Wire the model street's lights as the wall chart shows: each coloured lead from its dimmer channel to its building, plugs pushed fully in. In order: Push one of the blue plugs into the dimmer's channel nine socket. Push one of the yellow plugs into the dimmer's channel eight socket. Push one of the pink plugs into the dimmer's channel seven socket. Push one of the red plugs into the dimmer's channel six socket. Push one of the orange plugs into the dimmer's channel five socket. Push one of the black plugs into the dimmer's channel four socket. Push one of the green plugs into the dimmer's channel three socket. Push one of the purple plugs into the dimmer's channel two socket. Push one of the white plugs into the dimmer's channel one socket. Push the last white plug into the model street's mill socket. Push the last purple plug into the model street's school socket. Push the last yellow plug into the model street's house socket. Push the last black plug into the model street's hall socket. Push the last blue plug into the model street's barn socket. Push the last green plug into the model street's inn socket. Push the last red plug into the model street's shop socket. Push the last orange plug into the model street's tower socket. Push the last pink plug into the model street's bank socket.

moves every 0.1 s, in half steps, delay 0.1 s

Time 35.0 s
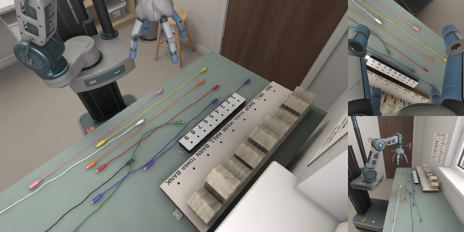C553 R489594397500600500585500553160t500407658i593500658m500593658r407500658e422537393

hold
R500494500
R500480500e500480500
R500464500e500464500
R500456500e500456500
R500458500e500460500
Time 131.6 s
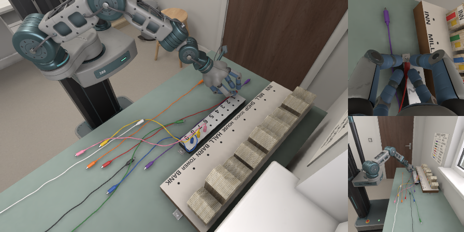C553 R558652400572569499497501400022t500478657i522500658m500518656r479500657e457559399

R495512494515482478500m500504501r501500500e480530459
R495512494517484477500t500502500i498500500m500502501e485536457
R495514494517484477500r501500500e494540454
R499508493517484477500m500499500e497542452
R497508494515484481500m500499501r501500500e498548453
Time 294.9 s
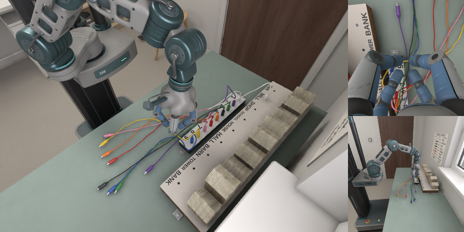C553 R495632340483598490509512599023t500479658i521500658m500521657r479500657e448540377

R457546452485486513500
R475550472490490509500
R487544485491492505500
R491534492493494504500
R496526496494496503500
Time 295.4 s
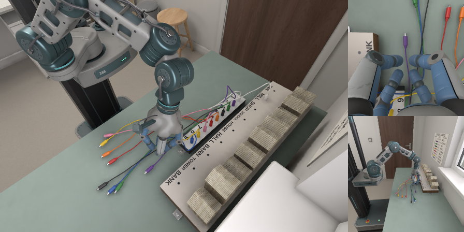C553 R486643330477595478498522598023t500479658i521500658m500521657r479500657e451544375

R497520497496498501500
hold
R500502500
hold
hold
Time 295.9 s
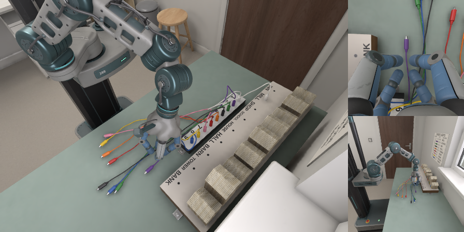C553 R485647330476594476497524597023t500479658i521500658m500521657r479500657e452545375

R489510491
R479520479e491512487
R468530470500502500500e486520481
R465534467
R469532471
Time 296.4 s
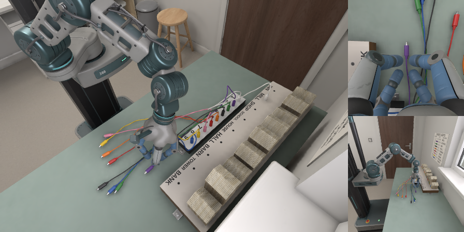C553 R480652325476594476497524597023t500479658i521500658m500521657r479500657e450548371

R477528477
R487522488
R493518495
R497514497
R499510499
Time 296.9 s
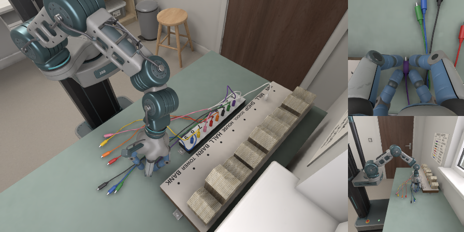C553 R476658321476594476497524597023t500479658i521500658m500521657r479500657e449551369

hold
hold
R500500500t500505500i495500500m500495500r505500500
hold
Rt500505500i495500500m500495500r505500500
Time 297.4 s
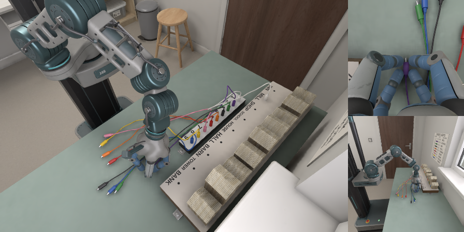C553 R476659321476594476497524597016t500483658i518500658m500518658r482500658e449551368

Rt500505500i495500500m500495500r505500500
Rt500505500i495500500m500494500r506500500
Rt500506500i495500500m500494500r507500500
Rt500506500i495500500m500493499r508500499
Rt500506499i494500499m500491498r509500498
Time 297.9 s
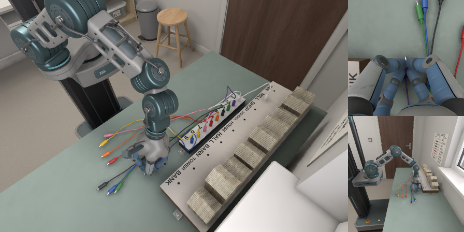C553 R476659321476594476497524597006t500490658i512500658m500515660r485500660e449551368

Rt500505499i493500499m500490498r510500497
Rt500506497i493500496m500490495r512500494
Rt500507497i492500496m500489494r512500494
Ri492500496m500489494r513500494
R499504499t500506497
hold
Ri493500496
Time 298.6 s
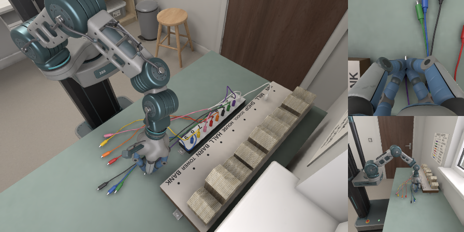C553 R476659321476594476497524597004t500491659i511500659m500514660r486500660e449551368

Rt500505497
hold
R499498499i494500496
R499492499t500505497
R497484500r511500495
R500476500t500504498i494500497
R500472500t500504498
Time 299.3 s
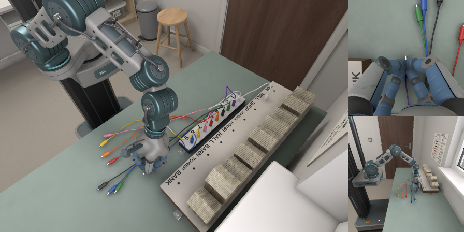C553 R476656321476594476497524597003t500491658i512500658m500513659r487500660e448549369

R500472500
R500482500i495500497
hold
Rt500503498
hold
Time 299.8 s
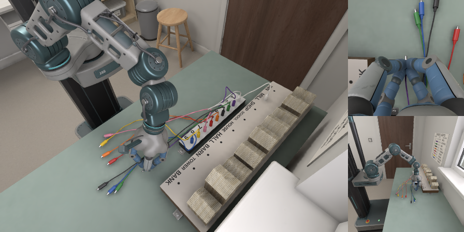C553 R476652321476594476497524597003t500491658i512500658m500513659r487500660e447547370

R500498500i495500497
Rt500503498
hold
R500496500i496500498
R500480500495500497500
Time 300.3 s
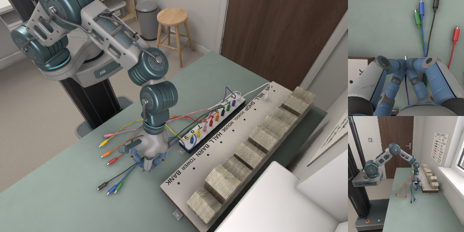C553 R476651321476594476497524597003t500491658i512500657m500513659r487500660e447547370

R504464504488498492500
R517458519484496488500
R539460535478494485500t500503498
R561466550474494483500e495484558
R568474555473494481500
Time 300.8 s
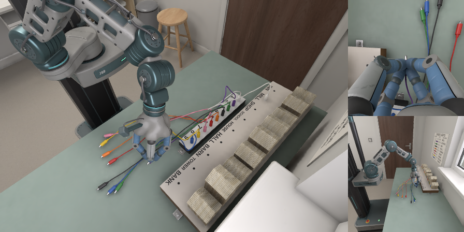C553 R484641327489591459498541591003t500490657i512500657m500513659r487500660e443540380

R551482533473494479500
R524488500472492477500
R485496457472492477500t500502499i497500498
R464506430474492477500
R468520432481494482500
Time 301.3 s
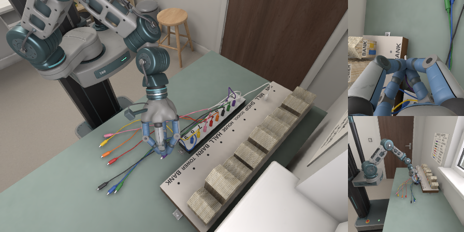C553 R488639322509577437503563578004t500490657i512500657m500513659r487500660e439539386

R486530448487496488500
R505532469
R512530481
R514528485
R511526488i497500498
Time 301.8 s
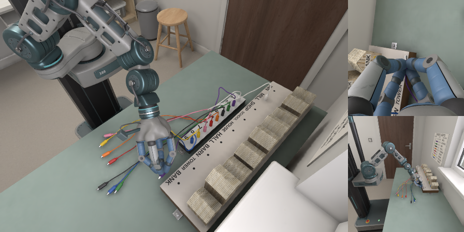C553 R489647314514573433505567574004t500490657i512500657m500513659r487500660e442545381

R509518492499502501500
R506512495
R506508497497502503500e508514503
R503506497496502501500
R501506499496502501500t500497499i501500499m500495497r506500496
